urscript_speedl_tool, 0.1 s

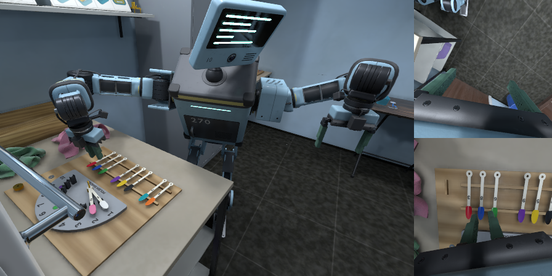R -380 468 636, 6 98 20, 96 0 -29, 22. L 431 317 547, 0 100 0, 98 0 -17, 110. Base. Camera 548, 3 50 87, 100 -7 0

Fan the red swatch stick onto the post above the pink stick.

speedl(in_tool([0.092, -0.096, 0.096, -0.12, 0.01, 0.59]), a=5) # right
rq_move(205) # right
speedl(in_tool([0.000, 0.000, 0.000, 0.00, 0.00, 0.00]), a=5) # left
rq_move(0) # left
set_base([0.000, 0.000, 0.00])
